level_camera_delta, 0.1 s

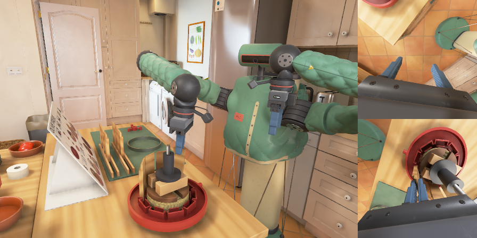R 9 304 675, -7 100 2, -32 0 -95, 6. L 312 216 667, 0 100 0, 53 0 85, 76. Base. Camera 476, 1 28 96, 100 -2 0

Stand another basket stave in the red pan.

R493511502498500494494 L499500500 B500500500
